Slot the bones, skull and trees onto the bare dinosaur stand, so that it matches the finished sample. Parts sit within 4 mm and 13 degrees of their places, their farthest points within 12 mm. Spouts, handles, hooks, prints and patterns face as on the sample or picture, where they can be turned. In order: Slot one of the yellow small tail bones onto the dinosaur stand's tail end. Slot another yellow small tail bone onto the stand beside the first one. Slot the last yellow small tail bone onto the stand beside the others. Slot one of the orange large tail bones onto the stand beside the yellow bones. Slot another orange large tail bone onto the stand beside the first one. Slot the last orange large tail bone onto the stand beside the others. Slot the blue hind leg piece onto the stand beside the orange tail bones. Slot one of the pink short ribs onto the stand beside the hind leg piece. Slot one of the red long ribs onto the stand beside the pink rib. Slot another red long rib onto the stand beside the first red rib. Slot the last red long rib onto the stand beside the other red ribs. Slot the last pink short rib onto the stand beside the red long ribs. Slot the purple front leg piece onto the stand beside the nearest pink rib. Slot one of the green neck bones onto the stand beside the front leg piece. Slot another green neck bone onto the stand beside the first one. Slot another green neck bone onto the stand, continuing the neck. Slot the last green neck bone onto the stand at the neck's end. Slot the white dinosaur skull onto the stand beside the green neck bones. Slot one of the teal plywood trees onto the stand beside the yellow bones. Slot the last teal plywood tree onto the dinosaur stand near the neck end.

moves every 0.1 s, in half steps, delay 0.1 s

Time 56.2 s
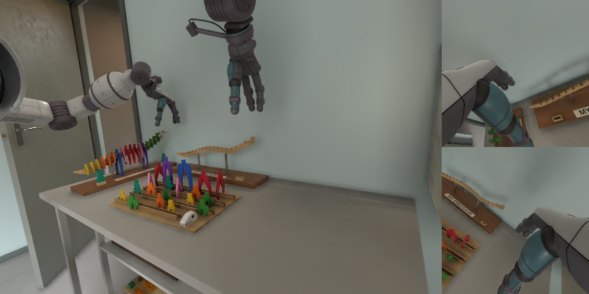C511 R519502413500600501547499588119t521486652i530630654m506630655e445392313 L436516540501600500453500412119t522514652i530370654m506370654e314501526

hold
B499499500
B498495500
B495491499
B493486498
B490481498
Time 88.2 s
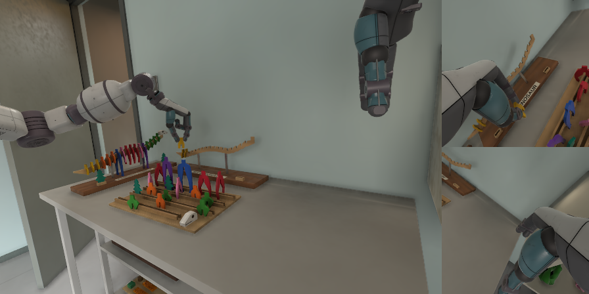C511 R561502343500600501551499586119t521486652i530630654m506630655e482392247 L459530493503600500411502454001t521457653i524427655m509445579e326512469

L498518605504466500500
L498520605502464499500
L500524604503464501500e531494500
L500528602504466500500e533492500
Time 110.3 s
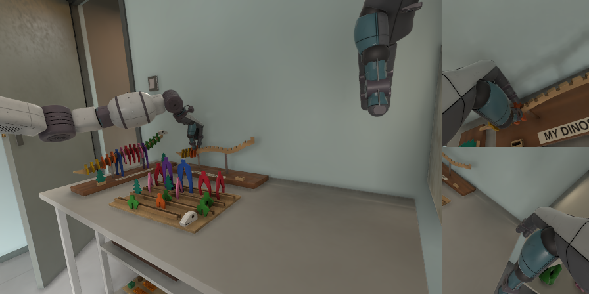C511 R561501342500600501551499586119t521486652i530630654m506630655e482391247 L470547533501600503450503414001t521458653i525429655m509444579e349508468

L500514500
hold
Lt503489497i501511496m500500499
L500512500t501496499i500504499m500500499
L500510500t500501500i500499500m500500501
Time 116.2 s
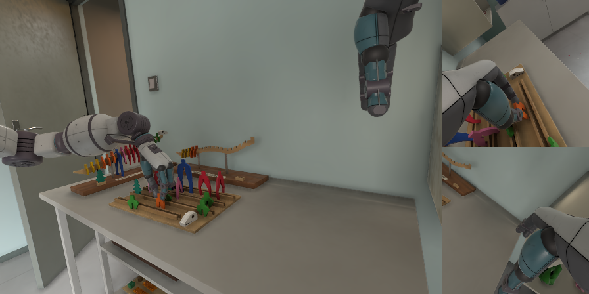C511 R561502343500600501551499586119t521486652i530630654m506630655e482392247 L449567429500600500416500554002t522459652i524428654m509446587e319529462

L500460504500498500500m500500496
L504436517500492500500
L509418532500486500500m500500496
L513414554500476500500
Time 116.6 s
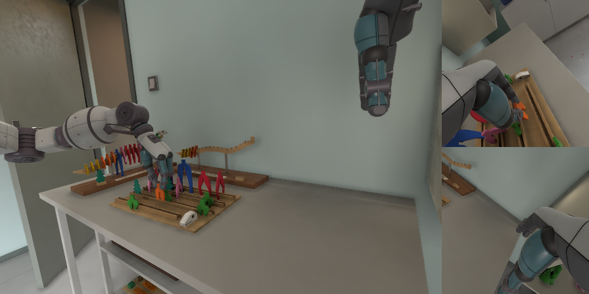C511 R561502343500600501551499586119t521486652i530630654m506630655e482392247 L449556432500600500414500551002t522459652i524428654m509446582e319526463

L515422569500468500500e502454518
L519432578500464500500m500499498e501456516
L519442583499464498500e503464512
L519452583499462498500
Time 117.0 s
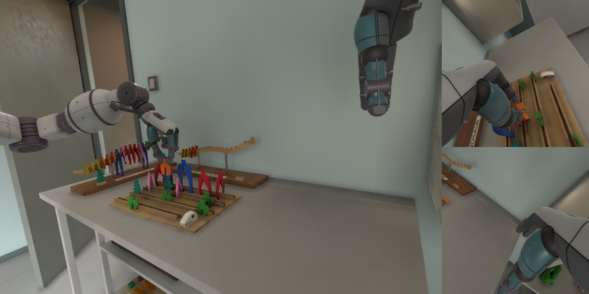C511 R561501343500600501551499586119t521486652i530630654m506630655e482392247 L453540447500600500404500530002t522459652i524428654m509445579e320517467

L519458583502462499500
L519462583502462499500
L519468583502462499500
L519472583503462498500
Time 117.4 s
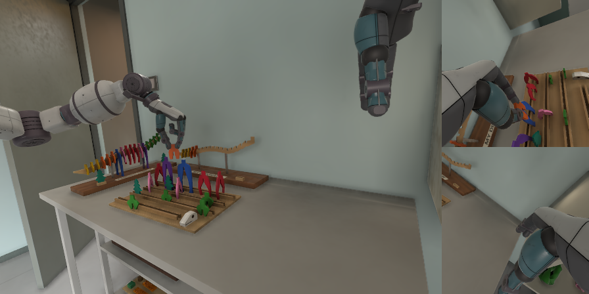C511 R561502343500600501551499586119t521486652i530630654m506630655e482392247 L457531464501600499400501502002t522459652i524428654m509445579e322511469

L518476581503462498500
L518478581502462499500e519476507
L521480581502462499500e523476507
L519484583504462500500e525480506
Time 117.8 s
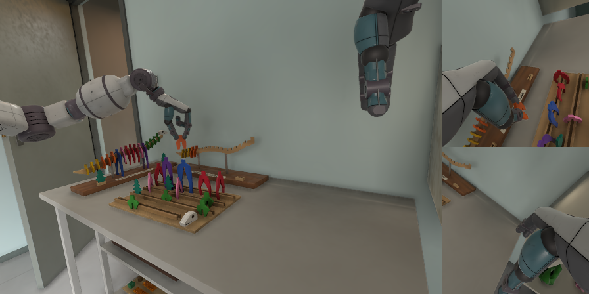C511 R561502343501600500551499586119t521486652i530630654m506630655e482392247 L462526482502600499404502474002t522459652i524428654m509445579e326507470

L518488581504462500500e528484503
L520492580502462499500e532486501
L521494581503462498500e536486501
L521500581504462500500e538488500
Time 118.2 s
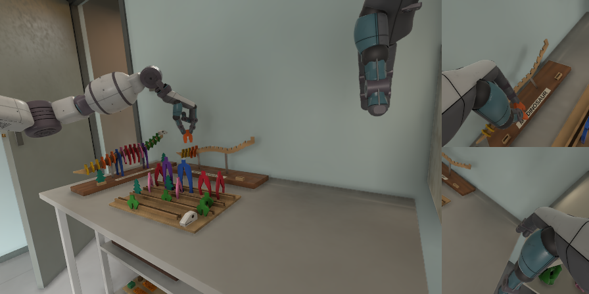C511 R561501343501600500551499586119t521486652i530630654m506630655e482391247 L466523500502600500415502448002t522459652i524428654m509445579e332503471

L519506583504462500500e542490499
L519512583504462500500e546492497
L520520580504462500500e547494496
L519534575503464501500e550500492
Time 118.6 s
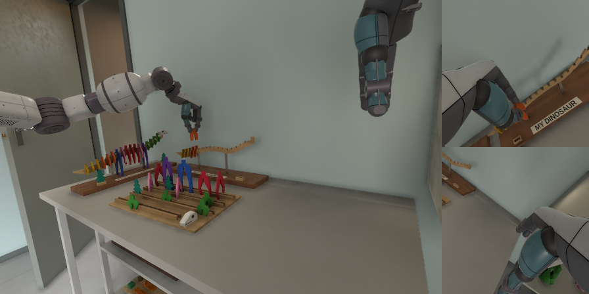C511 R561502343501600500551499586119t521486652i530630654m506630655e482391247 L470524518503600502433503426002t522459652i524428654m509445579e341500471

L516548566503468501500e544508491
L511550543504480500500
L506548520504490500500
L502530506
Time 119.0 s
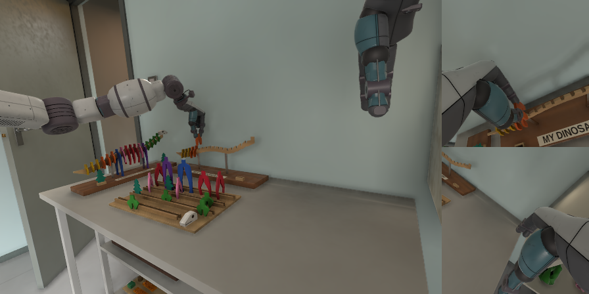C511 R561502343500600500551499586119t521486652i530630654m506630655e482392247 L473533530502600503448503414002t522459652i524428654m509445579e350501469

hold
hold
hold
L504504500498504504500t500491498i501509498
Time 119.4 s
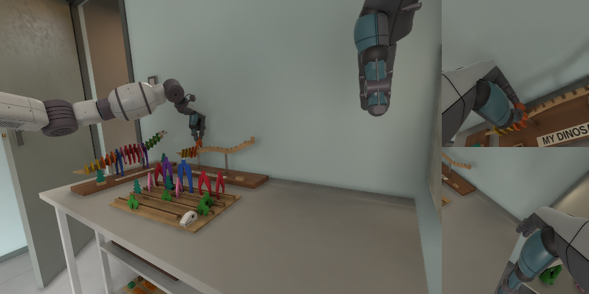C511 R561501343500600501551499586119t521486652i530630654m506630655e482392247 L473536530502600504449504414002t522459652i524428654m509445579e350503469

L509508499493506507500t501486496i502513496
L507516500
L502526499t502485496i503515495
L497534499m500499500
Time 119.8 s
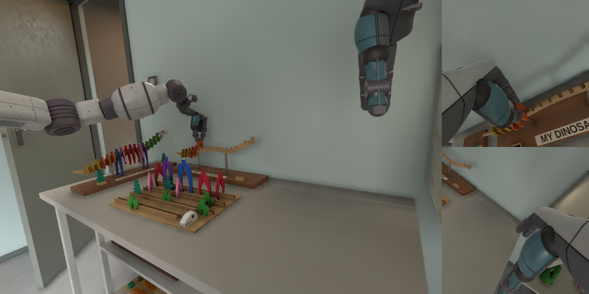C511 R561502343500600501551499586119t521486652i530630654m506630655e482392247 L475538530499600500447500415001t521458652i524428655m509445579e353503468

L498532501
L498530501
L500528500
L500526500
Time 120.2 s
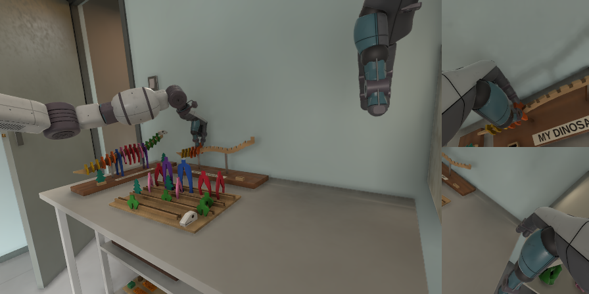C511 R561501343501600501551499586119t521486652i530630654m506630655e482392247 L474543530500600501447500415001t521458653i525429655m509444579e353506468

L502530499
hold
L500516500
L500516500e498498501
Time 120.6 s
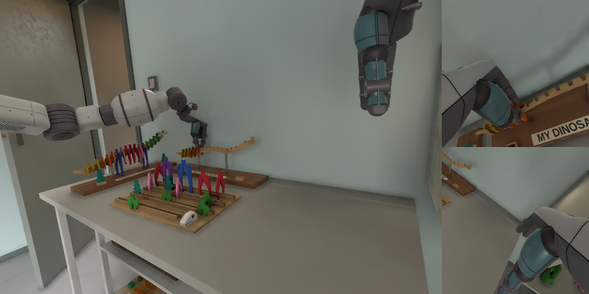C511 R561501342501600501551499586119t521486652i530630654m506630655e482392247 L474545530500600501447501415001t520458653i525429655m509444579e353507467

hold
Lt504485496
Lt503489497i501511496
L502514499t501496499i500504499
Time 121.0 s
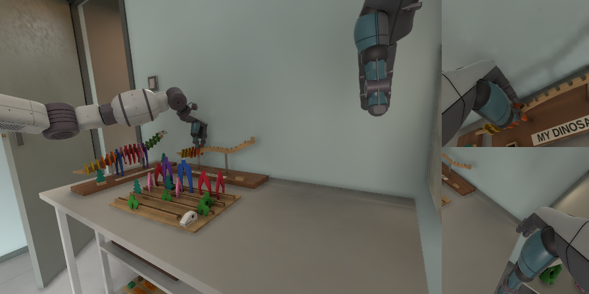C511 R561501342501600501551499586119t521486652i530630654m506630655e482392247 L474546530500600501447501415001t521458653i525429655m509444579e353506467

L502512499t500501500i500499500
L500510500
L500508500t500501500
L500506500t500501500i500499500
L500504500t500503500i500497500
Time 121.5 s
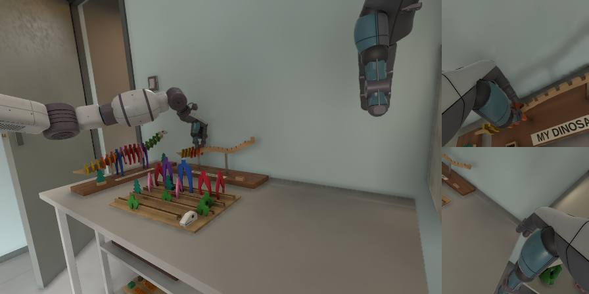C511 R561502342500600501551499586119t521486652i530630654m506630655e482392247 L474546530499600501447500415004t520460653i525427655m509444579e353506467

Lt501508500i499491500m500501504
L500500500t501510501i498489500m500502508
L500482500t501507501i497489500m500502509
L501460497500502500500t501501500i499497500m500501509
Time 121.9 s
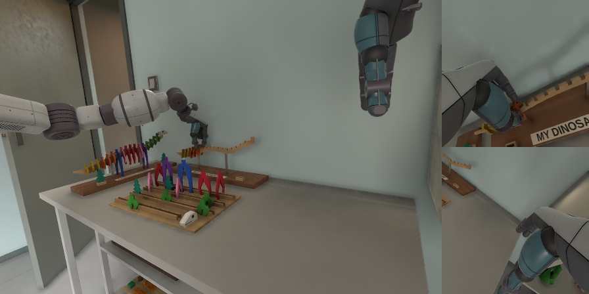C511 R561502343500600501551499586119t521486652i530630654m506630655e482392247 L474546529499600500447500415016t521468653i524418655m509446584e353507467

L499448487500510500500t501498500i500501500m500500503
L496450472500518500500m500500503
L493466455500528500500i500502500m499500503
L491484444498534501500t500499500e462500507
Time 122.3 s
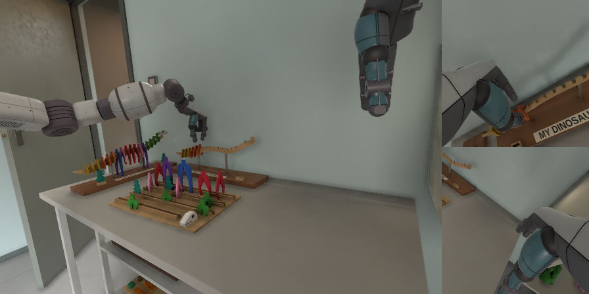C511 R561502343500600501551499586119t521486652i530630654m506630655e482392247 L474535525499600501439501421015t521467653i523417655m509446590e351503469

L490496440498538501500m500499502e461504506
L492496439497538499500m500499501e462508503
L491500437497538499500
L491502437497540499500
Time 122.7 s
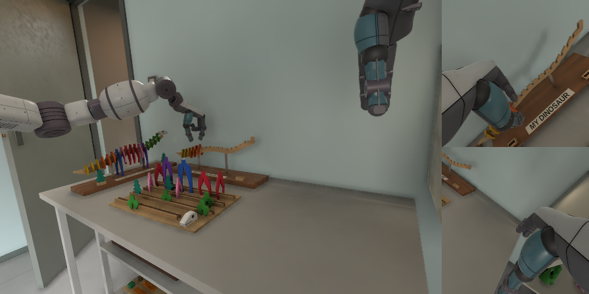C511 R561502343500600501551499586119t521486652i530630654m506630655e482392247 L472534512499600501420500440014t522466653i523417655m509446593e342504470

L490502440497540499500
L492502439497538499500
L491504437497538499500
L491504437497538499500
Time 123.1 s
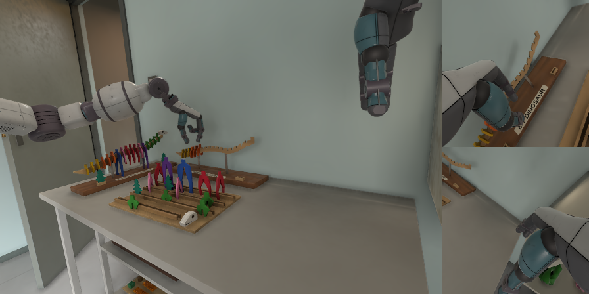C511 R561502343500600501551499586119t521486652i530630654m506630655e482392247 L469534499500600502406501466014t522466653i523417655m508446593e336507470

L492504439496538500500e486504500
L492506439497538502500
L491506437498540501500
L491508437497540499500
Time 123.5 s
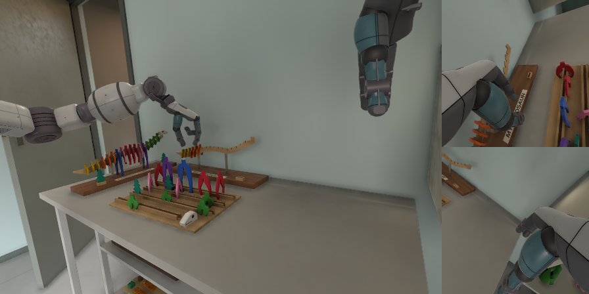C511 R561502343500600501551499586119t521486652i530630654m506630655e482392247 L467535486500600501400500493014t522466653i523417655m508446593e333509470

L491510437497538499500
L492510439498538501500
L491512442497536502500
L493516448497532502500
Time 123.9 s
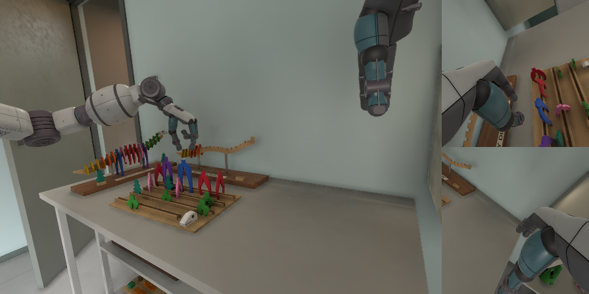C511 R561501343500600501551499586119t521486652i530630654m506630655e482392247 L465537473500600501402500522014t522466653i523417655m508446593e332512469

L494520461498524501500
L497518473498516501500
L499512487497508499500
hold
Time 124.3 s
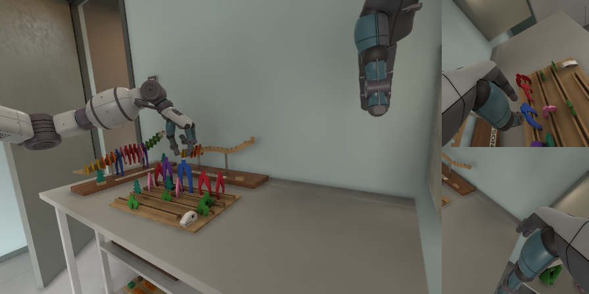C511 R561502343500600501551499586119t521486652i530630654m506630655e482392247 L464540465500600500407500537014t522466653i523417655m508446593e333515468

hold
hold
L503508501501500502500e501494502
L506518501t500498500i500502500
L504526502t500495500i501505500
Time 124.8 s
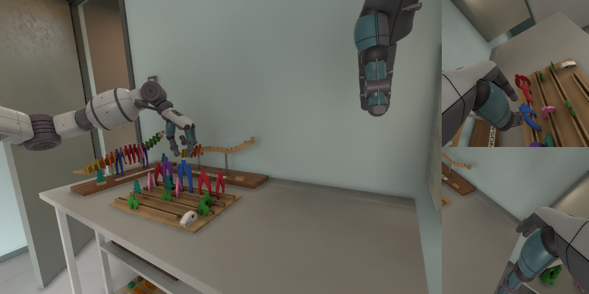C511 R561502343500600501551499586119t521486652i530630654m506630655e482392247 L464541465500600500407500537014t522466653i523417655m508446593e333515468

L501530502
L500526500t500495500i501505500
L500518500t500496500i500505500
L500508500t500496500i500505500
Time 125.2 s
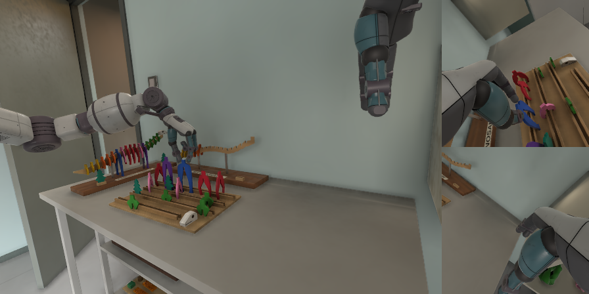C511 R561502343500600501551499586119t521486652i530630654m506630655e482392247 L465547465500600500407500537007t522461653i524422655m508446593e333517467

Lt499496500i500505500
Lt500501500i501506500
Li501507500
Li501508499
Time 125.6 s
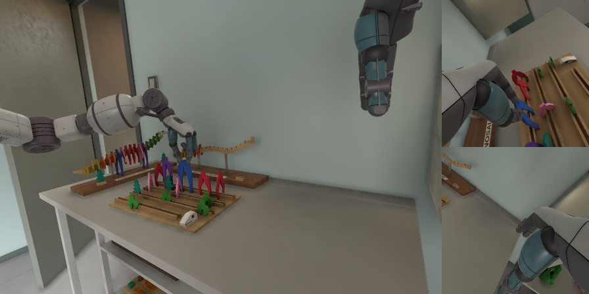C511 R561502342500600501551499586119t521486652i530630654m506630655e482392247 L465548465500600500407500537004t521460654i524426656m508446593e333518467

Lt500497499i501507499
Lt501492498i501505498m500500499
Lt501488497i501507497m500500496
Lt501486497i501510496
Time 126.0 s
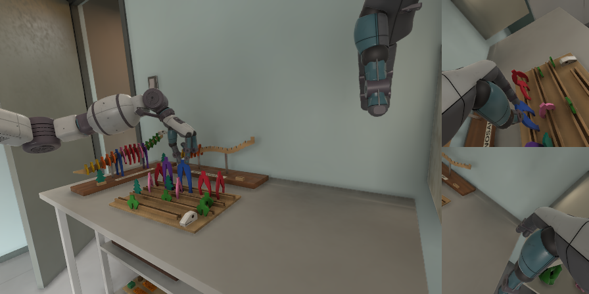C511 R561502343500600501551499586119t521486652i530630654m506630655e482392247 L465547465500600500407500537004t521462654i524430656m508445593e333518467

L500500500t501488497m500500496
L498484501m500500496
L500464504501498502500m500500496
L506438520500488500500
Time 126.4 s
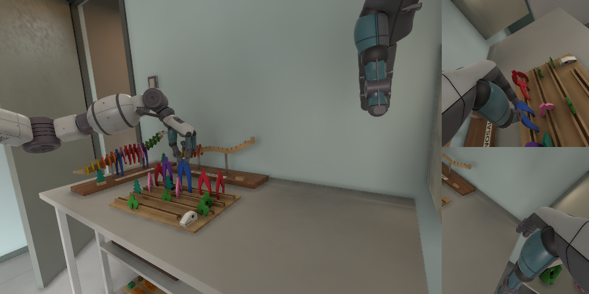C511 R561502343500600501551499586119t521486652i530630654m506630655e482392247 L465546465500600500407500537002t521460653i524430655m508445588e333517467

L508426535500476500500m500500496
L509430548500468500500e501456513
L511440555500464500500m500500496
L513450558501462497500
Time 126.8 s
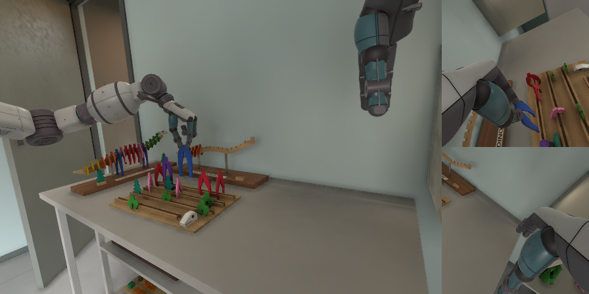C511 R561502343500600501551499586119t521486652i530630654m506630655e482392247 L466533472500600500403500522002t521460653i524430655m508445583e334510469

L513456558501462497500m500499497
L512462556502462499500
L512464556502462499500
L512468556502462499500
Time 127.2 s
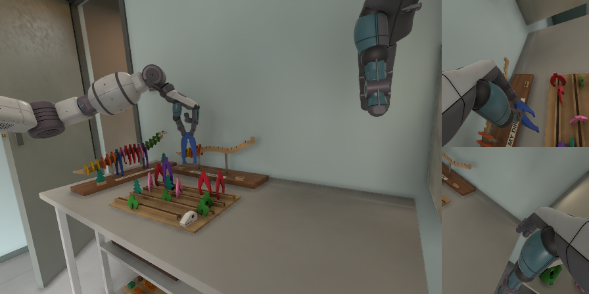C511 R561502343500600500551499586119t521486652i530630654m506630655e482392247 L469523484501600499400501494002t521460653i524430655m508444580e336503471

L512472556502462499500
L513474558503462498500e512470504
L512476556503462498500e514472503
L512478556503462498500
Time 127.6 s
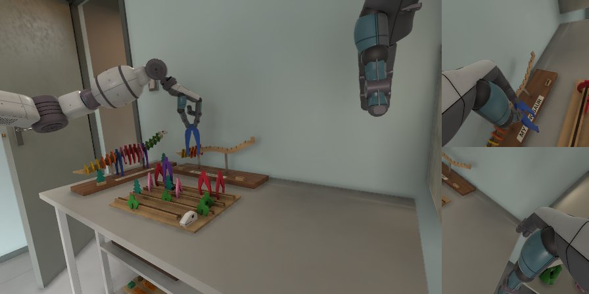C511 R561502343501600500551499586119t521486652i530630654m506630655e482392247 L472516496502600500406501467002t521460653i524430655m508444579e339498472

L512480556502462499500
L512484556503462501500
L512486556504462500500
L514490555504462500500
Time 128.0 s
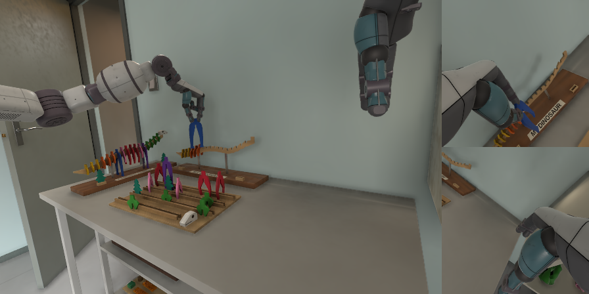C511 R561502343501600500551499586119t521486652i530630654m506630655e482392247 L474512509502600500419502442002t521460653i524430655m508444579e345493472

L512494556504462500500
L513502554504464500500
L509512548503466501500e532488494
L508522535502476499500e521494496
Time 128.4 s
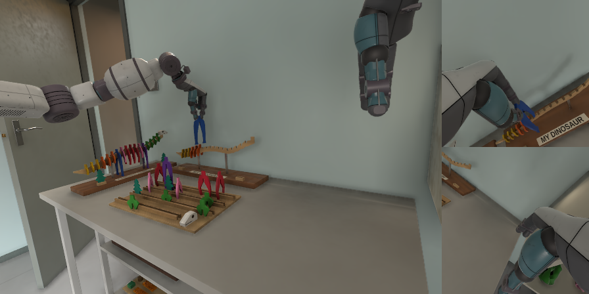C511 R561502343501600500551499586119t521486652i530630654m506630655e482391247 L477510521502600502438503422002t521460653i524430655m508444579e352490470

L505526523503486501500
L501518509503494501500
L501508502t503489498m500500499
hold
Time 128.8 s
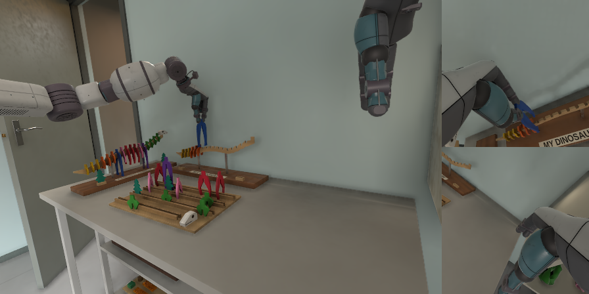C511 R561502343500600500551499586119t521486652i530630654m506630655e482392247 L479514526502600503448504414002t521460653i524430655m508444579e356490470

hold
L502516499497498499500
L503534501496496500500
L504558502
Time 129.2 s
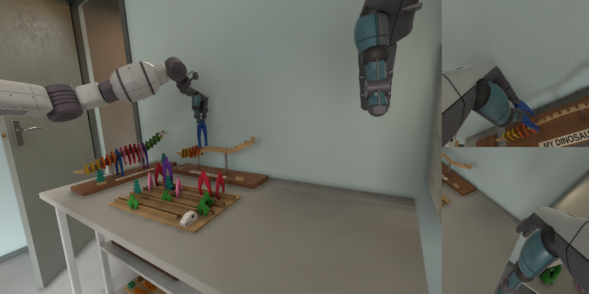C511 R561502343500600501551499586119t521486652i530630654m506630655e482392247 L479515526502600503449504414002t522460654i524430655m508444579e356490470

L503570501
L500566500
L498546501
L499522498499500498500
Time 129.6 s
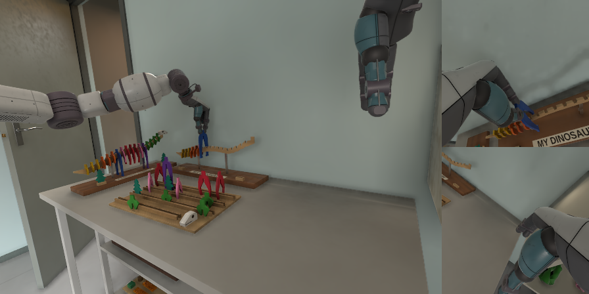C511 R561502343500600500551499586119t521486652i530630654m506630655e482392247 L479529526502600502450502414002t522460654i524430655m508444579e356497469

L499508498
L500500500
hold
hold
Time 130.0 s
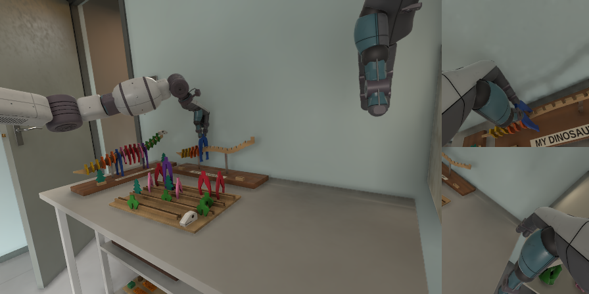C511 R561502343500600501551499586119t521486652i530630654m506630655e482392247 L479532526502600501450502414002t522460654i524430655m508444579e356499468

hold
L500502500498502501500t502485495i503515495
L500506500498506501500t502482494i503517494
L500520500e496504500
L498534501e498508501
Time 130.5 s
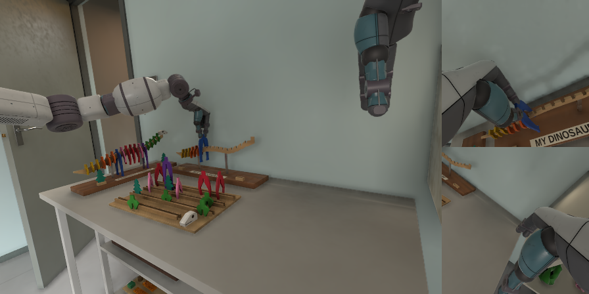C511 R561502343500600501551499586119t521486652i530630654m506630655e482392247 L479533526502600500448501415001t521459653i525429655m508444579e356499468

L500540500
L501538502
L500534500
L499534498
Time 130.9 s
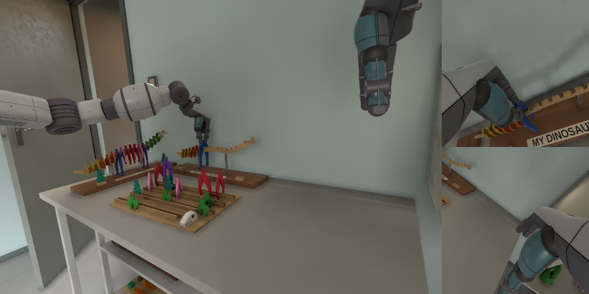C511 R561501343500600501551499586119t521486652i530630654m506630655e482392247 L479540526502600501448502415001t521459653i525430655m508444579e355502468

L498534501
L501526502
L500516500
hold
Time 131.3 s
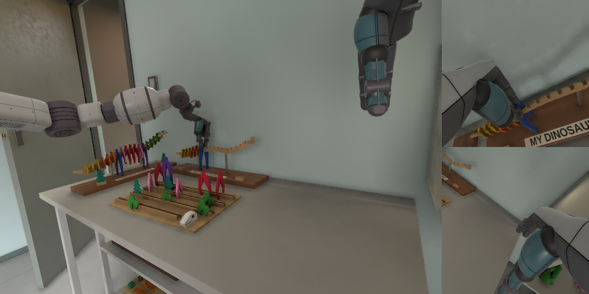C511 R561501342501600501551499586119t521486652i530630654m506630655e482392247 L479543526502600501448502415001t521459653i524430655m508444579e355504467

hold
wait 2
L498514501499500503500t502487496i502513495
L498512501t501496499i501505499
Lt500501500i500499500
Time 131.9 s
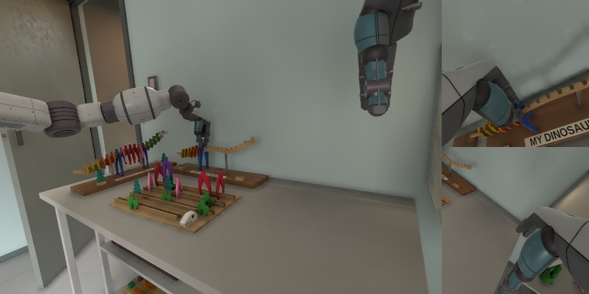C511 R561501342501600501551499586119t521486652i530630654m506630655e482392247 L479543526502600501448502415001t521459653i524430655m508444579e355504467

L498510501
L500508500t500501500
Lt500501500i500499500
L500506500t500503500i499497500
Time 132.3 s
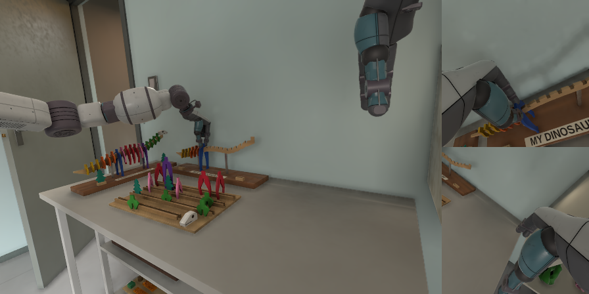C511 R561501342500600501551499586119t521486652i530630654m506630655e482392247 L479543526502600501448501415004t520460653i524428656m508444579e355504467

L498504501t501507500i499491499m500501503
L498500501t501511500i498487499m500500505
L500482500t501508500i498487498m500501510
L501462497t500502500i499496500
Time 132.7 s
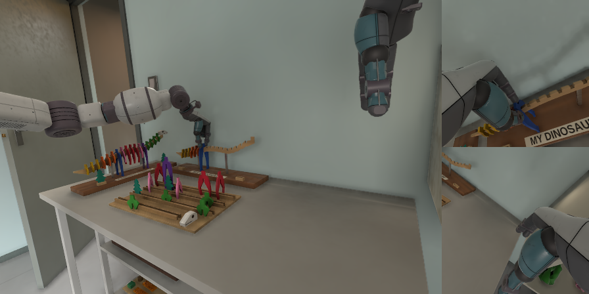C511 R561502343500600501551499586119t521486652i530630654m506630655e482392247 L479544526501600500448501415013t521467653i523420655m509445581e355504467

L495450477500496500500t500498500i500501500m500499505e490478506
L488454451500490500500t500496500m500500503e479482508
L481474425500486500500i500503500m500500504e471498507
L475496405498484501500e469514503
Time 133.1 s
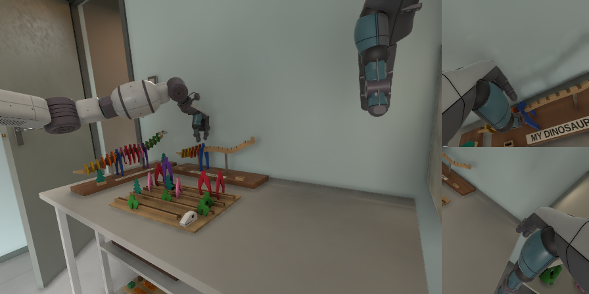C511 R561502343500600501551499586119t521486652i530630654m506630655e482392247 L478535521502600501450502413017t521468653i523416654m509445589e353501469

L473512394499482503500e474522500
L473518394499480503500m500500501e480522498
L473520394497480502500
L473522394497482502500
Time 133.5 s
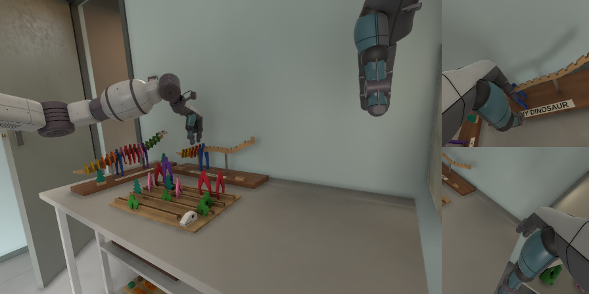C511 R561502343500600501551499586119t521486652i530630654m506630655e482392247 L472536500502600502462502407015t521467653i523418655m509446592e347505469

L473526394498482504500e502526492
L473528394498480504500e506526491
L474532396498480504500e514532489
L476540399498482504500e516538485
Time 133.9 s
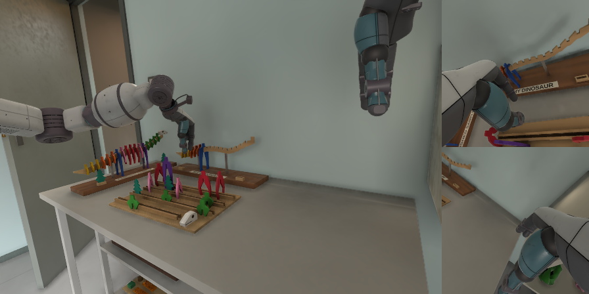C511 R561501343500600501551499586119t521486652i530630654m506630655e482392247 L466540478502600501476501403014t521467653i523418655m509446593e346511468

L479546407498484504500e515520490
L481548422499486503500e511488502
L486548448499490503500e505472508
L491538475e501472509
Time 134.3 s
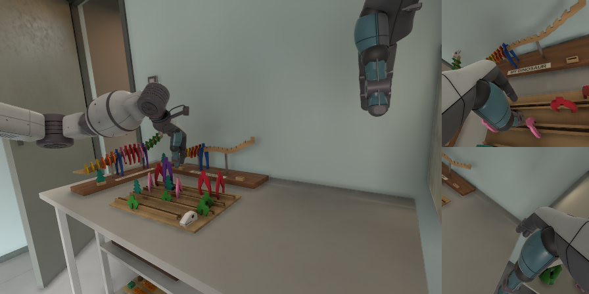C511 R561502343500600500551499586119t521486652i530630654m506630655e482392247 L461549458501600501487501401014t521467653i523418655m509446593e348514466

L496524490e499484506
Le501494502
hold
hold
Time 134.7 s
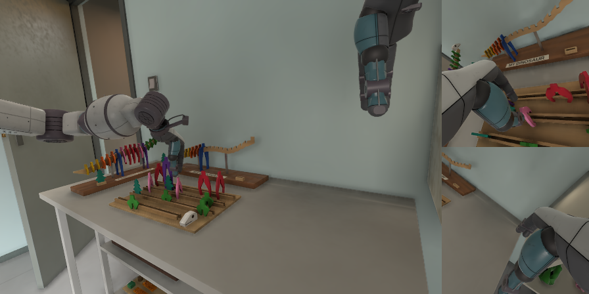C511 R561502343500600501551499586119t521486652i530630654m506630655e482392247 L459555455500600500489500401014t521467653i523418655m509446593e348510467

L499510498
L498520497499498498500t500498500i500501500
L497528499t500495500i500504500
L498530501
